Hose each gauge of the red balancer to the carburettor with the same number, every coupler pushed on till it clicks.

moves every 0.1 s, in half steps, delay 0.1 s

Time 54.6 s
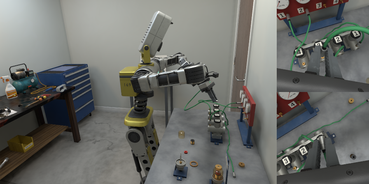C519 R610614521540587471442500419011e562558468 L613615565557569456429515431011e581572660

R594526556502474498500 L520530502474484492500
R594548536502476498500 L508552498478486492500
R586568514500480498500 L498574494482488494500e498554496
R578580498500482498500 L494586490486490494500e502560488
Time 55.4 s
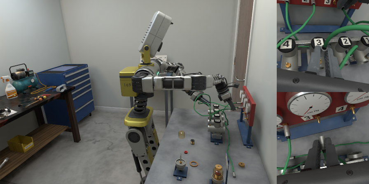C519 R644637531547587483467500406011e571574487 L616641562570551450442501419011e578593660

R512520492500498498500 L500518496
L500504500500500500500
hold
hold
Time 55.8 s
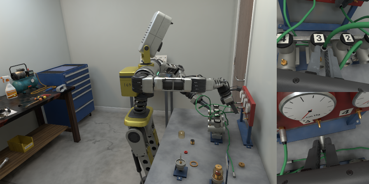C519 R647641530548586484469500405011e571578488 L616644562571550450443500418011e578597658

hold
R500500500
hold
R504500500 L500504500
R510500496500500502500 L500510500
R516500496 L500516498
R516500496 L500518498
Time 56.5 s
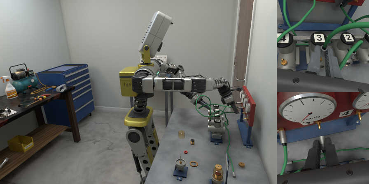C519 R648641530547587484469500405011e572578489 L616645562571550450443500418011e578597658

R516500494 L500518500
R516498494 L498516500
R516500494 L498516500
R514500496500500498500 L500516500500500502500
